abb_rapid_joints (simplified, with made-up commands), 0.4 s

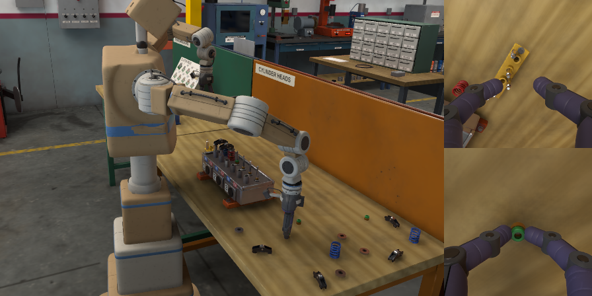R joints 90 46 -123 76 -58 7 67, 414 -427 25, 0 0 -100, 56 83 0, 10, tips 0 -14 146, 0 13 146. L joints 135 55 -130 120 -77 20 13, 327 376 230, 0 0 -100, 71 70 0, 30, tips 0 23 146, 0 -23 147. Torso joints 596. Base. Camera -91 -1448 750, 25 90 -37, 97 -26 3
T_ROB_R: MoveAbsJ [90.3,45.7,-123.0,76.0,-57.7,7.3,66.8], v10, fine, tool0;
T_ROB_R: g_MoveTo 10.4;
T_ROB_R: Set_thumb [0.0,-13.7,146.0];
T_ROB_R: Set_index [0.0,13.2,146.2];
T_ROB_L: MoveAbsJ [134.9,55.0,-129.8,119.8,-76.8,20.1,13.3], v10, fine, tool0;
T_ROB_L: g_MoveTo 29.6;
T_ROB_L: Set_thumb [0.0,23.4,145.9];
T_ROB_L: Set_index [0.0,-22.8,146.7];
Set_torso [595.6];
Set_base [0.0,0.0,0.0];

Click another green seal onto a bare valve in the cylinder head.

T_ROB_R: MoveAbsJ [98.3,45.2,-117.5,89.8,-68.2,5.4,78.7], v300, fine, tool0;
T_ROB_R: g_MoveTo 0.0;
T_ROB_R: Set_thumb [0.0,-7.1,143.8];
T_ROB_R: Set_index [0.0,4.6,143.1];
T_ROB_L: g_MoveTo 30.0;
T_ROB_L: Set_index [0.0,-23.0,146.8];
Set_base [0.1,0.0,0.0];
